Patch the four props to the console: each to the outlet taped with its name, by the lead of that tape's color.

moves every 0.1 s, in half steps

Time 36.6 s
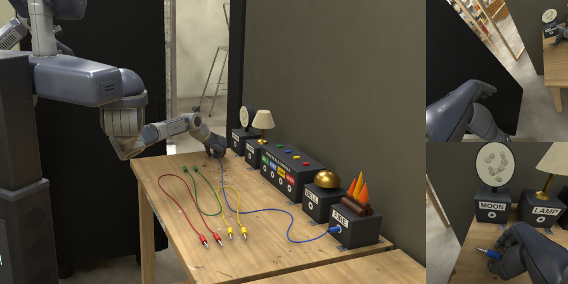C518 R504658687492586550599503511015t515526624i515567625m507544574r490540566l478539559e433615596 L364576669500600500450500413096t515512623i521394624m504394625r487393622l472396602e290569626

Rt500505500
Rt500505500i500495500
Rt500505500i500494500
Rt500504500i500494500
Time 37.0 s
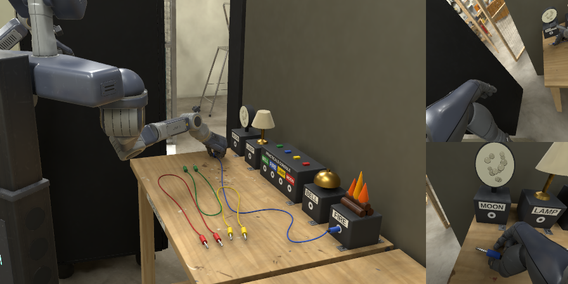C518 R504658687492586550599503511007t515532624i515564626m507544574r490540566l478539559e434615596 L364576669500600500450500413096t515512623i521394624m504394625r487393622l472396602e290569626

Rt500504500i501493500
Rt500504500i501492500
Rt500505500i501492499
Rt500504499i500493498
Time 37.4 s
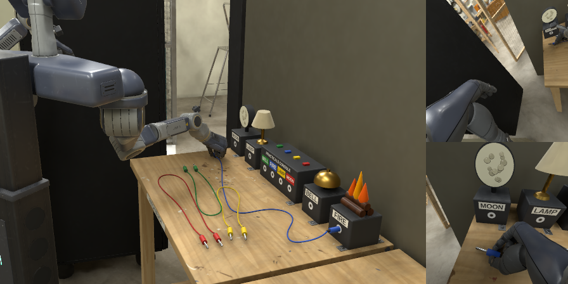C518 R504658687492586550599503511003t515534625i516560627m507544574r490540566l478539559e434615596 L364576669500600500450500413096t515512623i521394624m504394625r487393622l472396602e290569626

Rt500510496i501488495m500500498r500500498l501500498
Rt501516494i502483493m500500497r500500497
Rl501500497
R497504497t502517494i503483494m500500497r500500497
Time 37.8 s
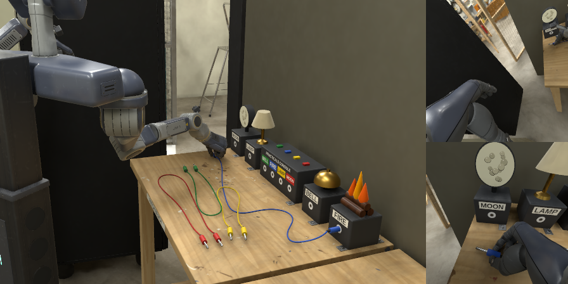C518 R504658687492586550599503511002t515535624i516559626m507544571r490540563l479539557e433615596 L364576669500600500450500413096t515512623i521394624m504394625r487393622l472396602e290569626

R497496497m500500497r500500497l501500498
R496482495498502501500m500500497l500500498
R493462494500506500500t502514495i503486495m500500497r500500497l500500498
R489446489500512500500t501509497i501490497m500500497l500500498
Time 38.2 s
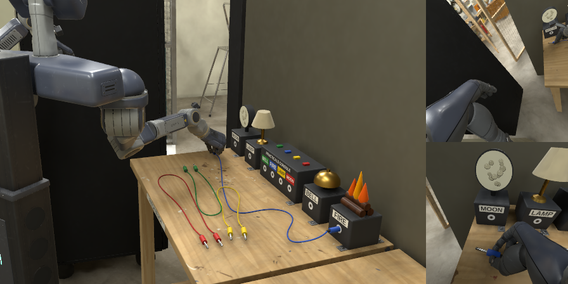C518 R503653687493587550600503508002t515535624i517559626m507544568r490540560l479540554e432614596 L364576669500600500450500413096t515512623i521394624m504394625r487393622l472396602e290569626

R491442471500522500500t501508498i501492498m500500497r500501497l500501498
R499448453500530500500m500500497l500501498
R511468435498536501500i501491497m500501498
R524488424498536501500t502511497i502489496m500501498r499501499l500501499e478508489
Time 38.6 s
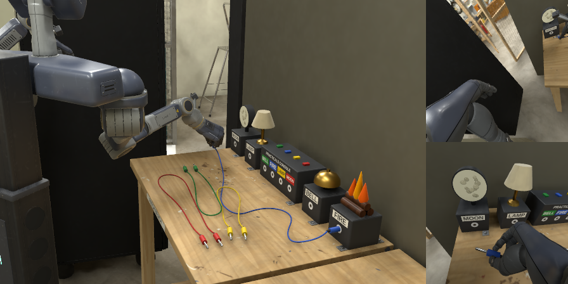C518 R504644676505587550599503485003t515534625i516559626m507545564r490541558l479541552e426614595 L364576669500600500450500413096t515512623i521394624m504394625r487393622l472396602e290569626

R528498420499536498500t502513496i502488496r499501499l500501499e482512488
R528500420499536498500t502512497i502490497
R528498420498536501500t502513496i501489496m500500499r500501499
R528496420498536501500t502511497i501490497r500501499
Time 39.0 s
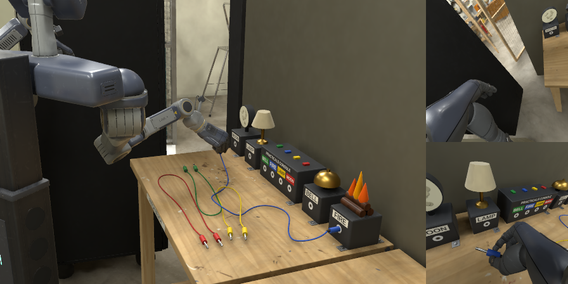C518 R511644659518587546591503459003t515535625i516559626m507545563r490542557l478542552e422617592 L364576669500600500450500413096t515512623i521394624m504394625r487393622l472396602e290569626

R528498420498536501500t502512496i502488496l500500499
R529498422498536501500t502511497i502489497r500501499
R529498422497536499500t501509497i501491497
R529498422497538499500t501508497e504502500
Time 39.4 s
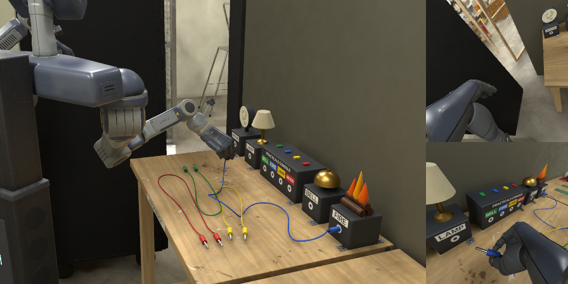C518 R517643642530587538577501436003t515535625i516559626m507545563r490543556l478542551e423619590 L364576669500600500450500413096t515512623i521394624m504394625r487393622l472396602e290569626

R527496422500538500500m500500501r500500501l501500501e506498504
R527496422500536500500i501492498e509498505
R529498422497536499500
R530498424497536499500
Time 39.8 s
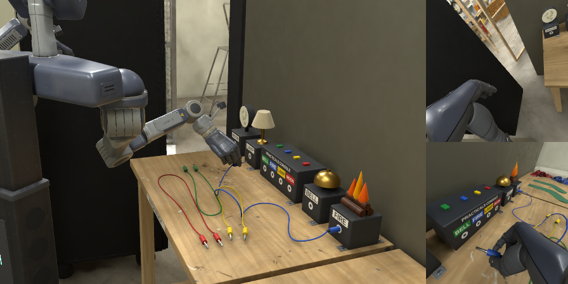C518 R524643625540587528556501417003t515535624i515559626m507545564r490543557l479542552e424620591 L364576669500600500450500413096t515512623i521394624m504394625r487393622l472396602e290569626

R535502430500534500500
R539508441500532500500
R542520466498524501500
R544526487498518501500
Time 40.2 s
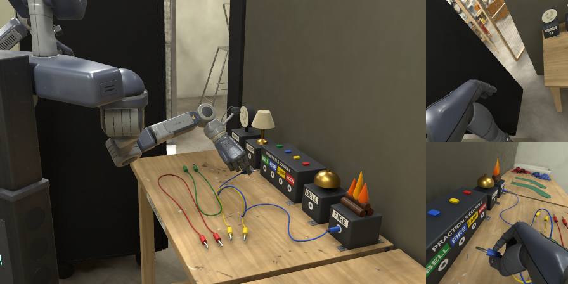C518 R532646615545587518538500407003t515535624i515559626m507545564r490543557l479542552e431619593 L364576669500600500450500413096t515512623i521394624m504394625r487393622l472396602e290569626

R541526501500512500500
R533524506500506500500
R517514504
hold
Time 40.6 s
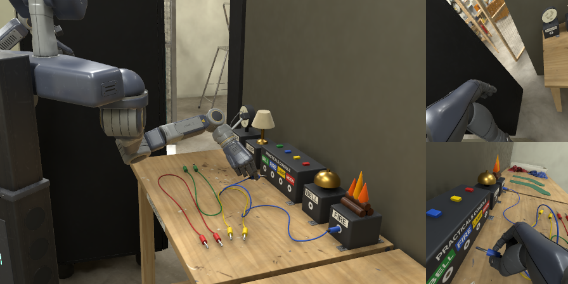C518 R538650616546588516533500406003t515535624i515559626m507545564r490543557l479542552e438618595 L364576669500600500450500413096t515512623i521394624m504394625r487393622l472396602e290569626

hold
hold
hold
R513502501501498497500e503496503
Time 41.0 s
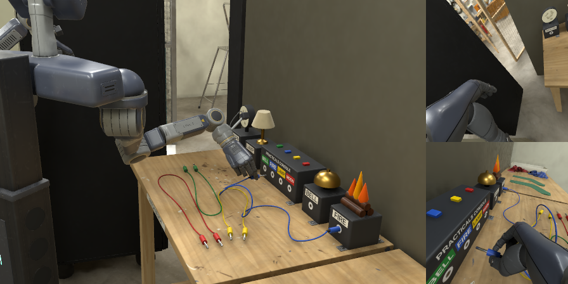C518 R538650616546587516534500406003t515535624i515559626m507545564r490543557l479542552e438618595 L364576669500600500450500413096t515512623i521394624m504394625r487393622l472396602e290569626

R523502504502494495500
R523502504502494495500
R520500503
R519500503
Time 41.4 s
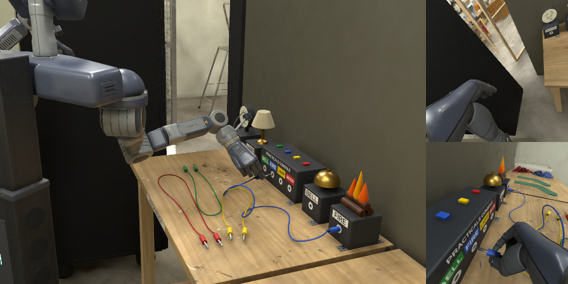C518 R543650617548586518536500407003t515535624i515559626m507545564r490543557l479542552e440618595 L364576669500600500450500413096t515512623i521394624m504394625r487393622l472396602e290569626

R517498504
R514498503
R512500502
R508500499
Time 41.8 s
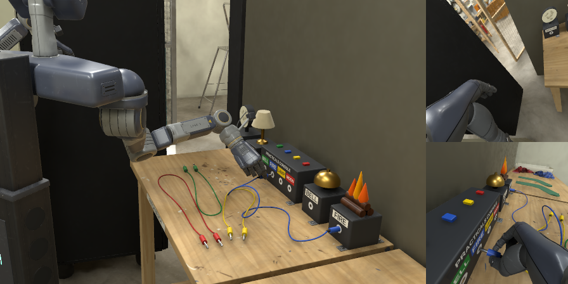C518 R546650619548586518536500407003t515535624i515560626m507545564r490543557l479542552e443617596 L364576669500600500450500413096t515512623i521394624m504394625r487393622l472396602e290569626

hold
Rt502509498i502489496
R502500499t502511497i502488495
Rt502513496i502486495m500500499r500500499
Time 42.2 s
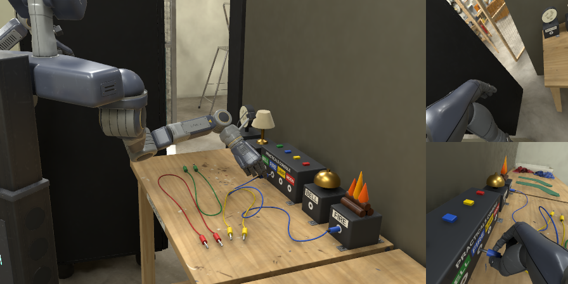C518 R546650619548586518536500407003t515534624i516558626m507545564r490543557l479542552e443617596 L364576669500600500450500413096t515512623i521394624m504394625r487393622l472396602e290569626

Rt502515495i502486495l500500499
Rt502520493i503482493
Rt504527489i505475489
R504500499t503520493i504481493
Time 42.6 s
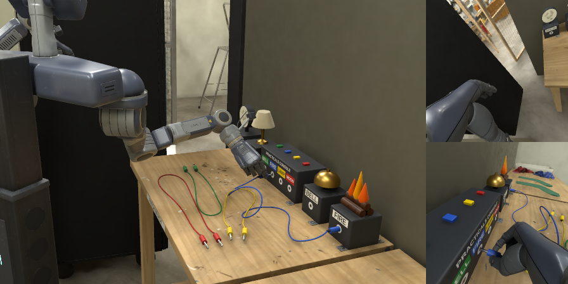C518 R546650619548586518536500407002t515535624i516558626m507545563r490543556l478542551e443617596 L364576669500600500450500413096t515512623i521394624m504394625r487393622l472396602e290569626

R506500500t502513496i502487496
R509498501t502514496i502486495
R512498502t502516494i501482493
R512500502t503519493i503480492
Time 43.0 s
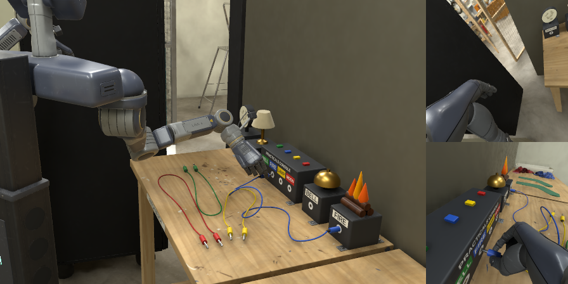C518 R547650619548586518536500407002t514535624i516559626m507545563r490543556l478542551e445616596 L364576669500600500450500413096t515512623i521394624m504394625r487393622l472396602e290569626

R509500501t504522492i504478491
R506498500t505525490i505475489
R506498500t505527488i505473487
hold
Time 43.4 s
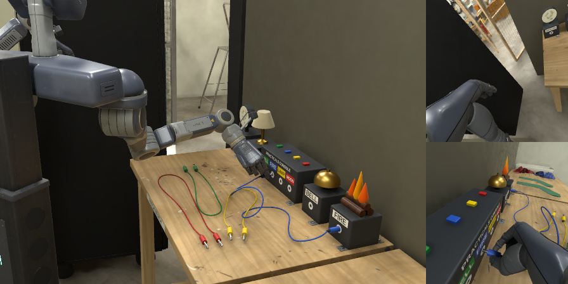C518 R548650619548586518536500407001t515536624i516559626m507545563r490543556l478542551e445616596 L364576669500600500450500413096t515512623i521394624m504394625r487393622l472396602e290569626

hold
R504500499t503519493i503481492
Rt500505498i500494498
R501502497t500499500i500501500
Rt500498500i500502500
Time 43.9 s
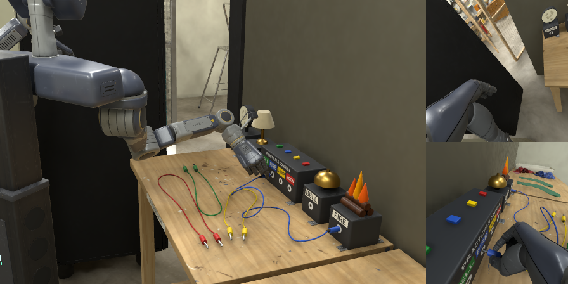C518 R548650619548586518536500407003t514534624i516560626m507545563r490543556l478542551e445616596 L364576669500600500450500413096t515512623i521394624m504394625r487393622l472396602e290569626

R491504493t500497500i500503500
R480504488t500496500i499504500m500500501
R475504486t500496500m500500502r500498504l500499501
R478504487t500498500m499499507r500499504l500498505
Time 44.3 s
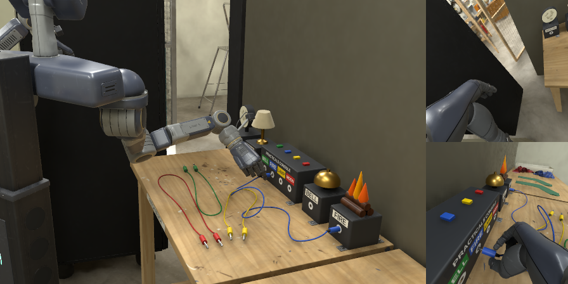C518 R544651618548586519536500407009t514530624i515564626m507545564r490542557l478541551e442618595 L364576669500600500450500413096t515512623i521394624m504394625r487393622l472396602e290569626

R486502493m499499504r500498507l500499504
Rm499499507l501499506
Rm500500505r500499505
Rm500500505r500500502l501499504
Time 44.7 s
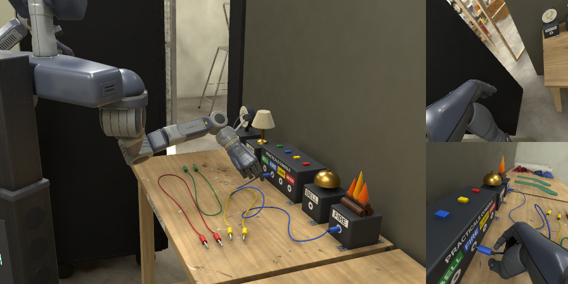C518 R542651617548586519536500407010t515529624i515565626m506543571r490540564l479539557e440619594 L364576669500600500450500413096t515512623i521394624m504394625r487393622l472396602e290569626

Rt501504500i501494499m500500503r500500502
Rt501505500i501493499m500500502
Ri501493500
Rt500504500i500496500
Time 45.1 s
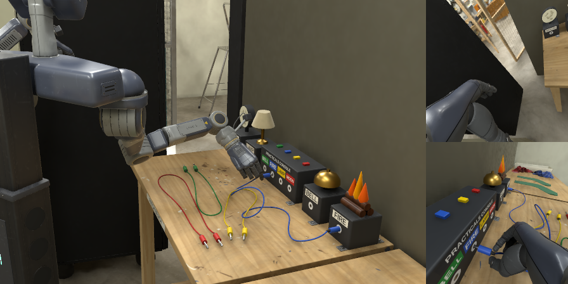C518 R542651617548586519536500407003t515534624i516559625m506544574r490540566l479539559e440619594 L364576669500600500450500413096t515512623i521394624m504394625r487393622l472396602e290569626

R501500497t500504500i500496500
Ri501494500
Rt500504500
Rt500501500
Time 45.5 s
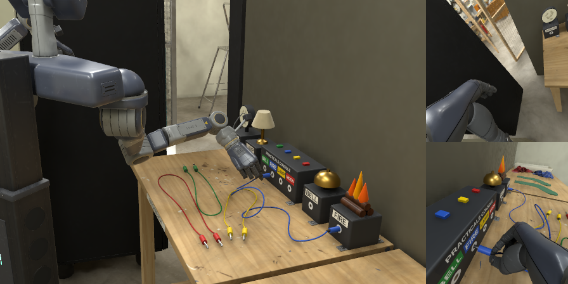C518 R542651617548586518536500407000t515536625i516555627m506544574r490540566l479539559e440619594 L364576669500600500450500413096t515512623i521394624m504394625r487393622l472396602e290569626

Rt500508498i501492497m500500499r500500499l500500499
Rt501513496i502487495m500500497r500500497l500500498
Rt501516495i502484494l501500497
R506498500m500500497r500500497
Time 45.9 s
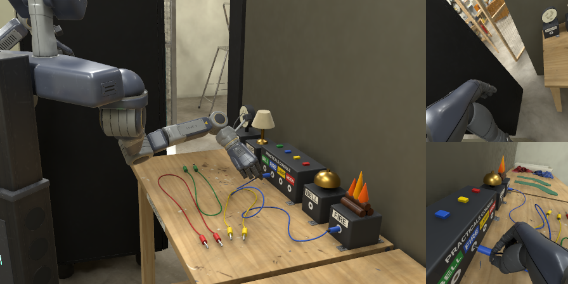C518 R542651617548586518536500407000t515538625i516553626m506544572r490540563l479539557e440619594 L364576669500600500450500413096t515512623i521394624m504394625r487393622l472396602e290569626

R511498500m500500497r500500497l501501497
R516498502t502515495i503484494m500500497
R519498503t502516494i503483493m500500497r500500497l500500498
R521498504m500500497r500500497l500500498
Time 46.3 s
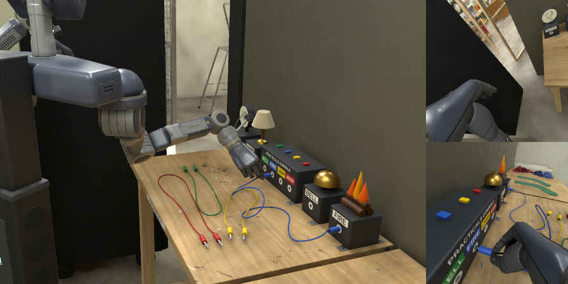C518 R544651617547586518536500407000t513538624i516554626m506544568r490540560l479540555e442618595 L363576669500600500450500413096t515512623i521394624m504394625r487393622l472396602e290569626

R524498507m500500497l500500498
R524498507m500500497r500501498l500501498
R521498504
R516496502m500501498r499501498l500501499
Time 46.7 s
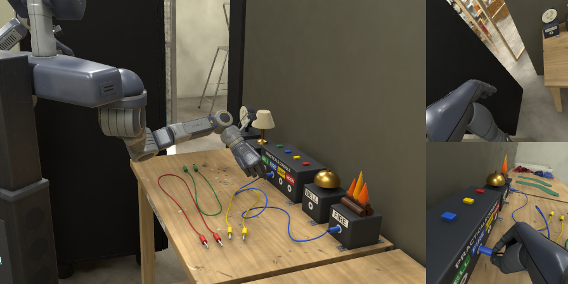C518 R546651618547587518536500407000t513538624i516553626m506544565r491541558l479540552e445617596 L364576669500600500450500413096t515512623i521394624m504394625r487393622l472396602e290569627

hold
hold
Rm500501499r500502499l500501499
hold
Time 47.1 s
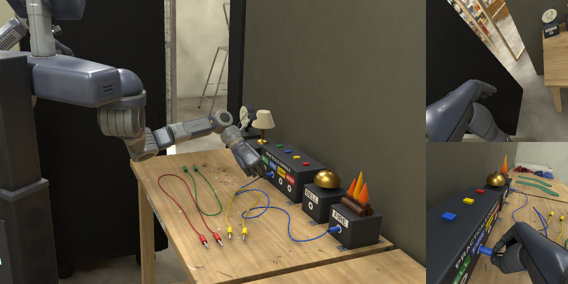C518 R546651618547587518536500407000t513538624i516553626m506545563r490542556l478541551e445617596 L363576669500600500450500413096t515512623i521394624m504394625r487393622l472396602e290569627

R512498502
R502498499e489498500
R499498496
R499498496
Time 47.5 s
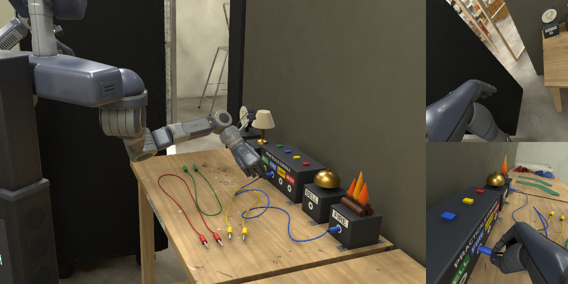C518 R546651618548586518536500407000t514538624i516553626m506546563r490543556l478542551e444617596 L364576669500600500450500413096t515512623i521394624m504394625r487393622l472396602e290569627

hold
hold
hold
hold
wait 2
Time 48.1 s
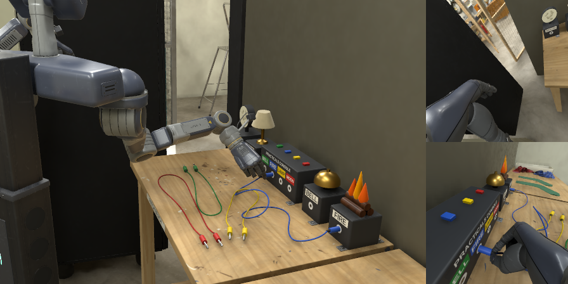C518 R546651618548586518536500407000t514538624i516553626m506546563r490543556l478542551e443617596 L364576669500600500450500413096t515512623i521394624m504394625r487393622l472396602e290569626

hold
R499496496t502514495i503486494m500499500
R497496497t501504498i501496498m500500502r500500503l500500502
Rt501493500i499508500m500498507r500498508l501498506
R499494496t500488500i498513499m500497509r500498506
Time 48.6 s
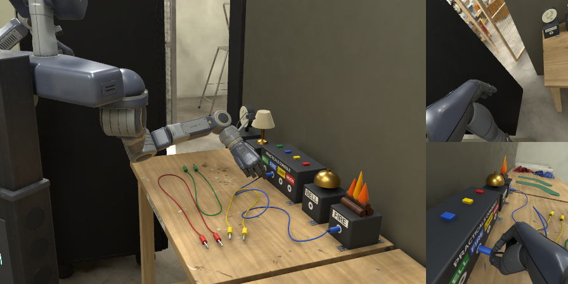C518 R545651618548586518536500407000t515535624i516557626m506544567r490541561l479540555e443617596 L364576669500600500450500413096t515512623i521394624m504394625r487393622l472396602e290569626

R496494495t500488500i498514499m500499508l500499504
Ri499509500m500500505r500500502l500500502
R499498496t500497500i499503500r500500502l500500502
R496492495r500500502
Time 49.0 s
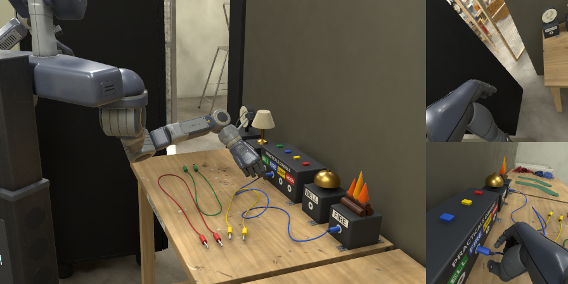C518 R544650618548586518536500407015t515525624i515568625m506543574r490541564l478540558e442617595 L364576669500600500450500413096t515512623i521394624m504394625r487393622l472396602e290569626

R486476491t500501500r500500502
R474460489500498500500l500500501
R460454492500490500500
R454458499500480500500
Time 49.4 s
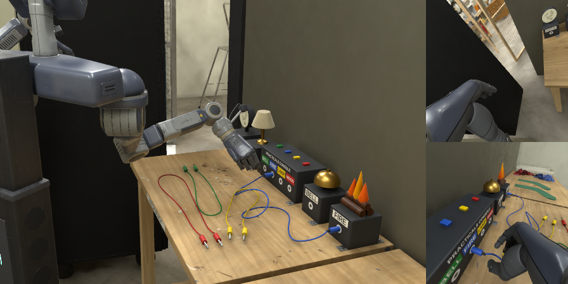C518 R538642617547586521541500409014t515526624i515568625m506543574r490541565l478540559e436617595 L364576669500600500450500413096t515512623i521394624m504394625r487393622l472396602e290569626

R454476508501472502500r500499501l501499501e448508484
R458494513501466502500e451512479
R459502516501464502500
R459502516501464502500
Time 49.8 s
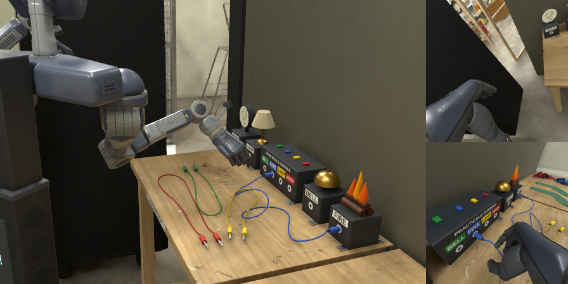C518 R528640621539586533563501422014t515526624i515568625m506543574r490540566l479539560e426620590 L364576669500600500450500413096t515512623i521394624m504394625r487393622l472396602e290569626

R459502516500464500500
R460502518500464500500
R460500518501464502500
R460500518501464502500
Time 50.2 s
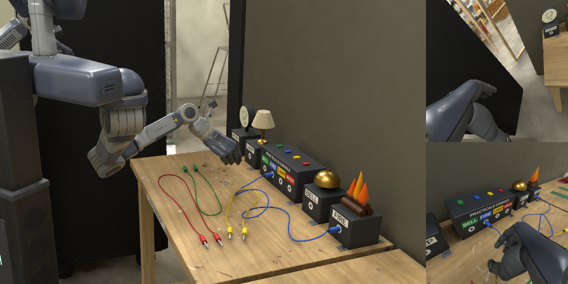C518 R518640626528586542582501442014t515526624i515568625m506543574r490540566l479539560e419625583 L364576669500600500450500413096t515512623i521394624m504394625r487393622l472396602e290569626

R459500516501464502500e475512475
R459500516501464502500e478512477
R460502518501464502500e483514474
R458504519500464500500e489516472
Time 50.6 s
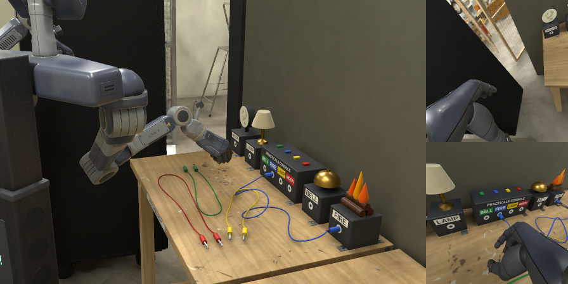C518 R509641630515586548594502467014t515526624i515568625m506543574r490540566l479539560e414628578 L364576669500600500450500413096t515512623i521394624m504394625r487393622l472396602e290569626

R457506521500464500500e491516471
R455508522501464502500e494516474
R453510523501462502500e496516474
R451512524501464502500
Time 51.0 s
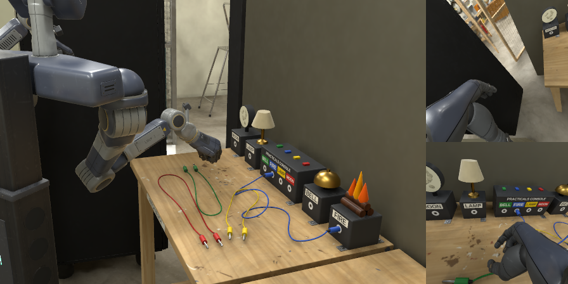C518 R498643636501587550600502494014t515526624i515568625m506543574r490540566l479539560e413632571 L364576669500600500450500413096t515512623i521394624m504394625r487393622l472396602e290569626

R453512523501466502500
R456512520501468502500
R465510516500474500500
R477506511500482500500
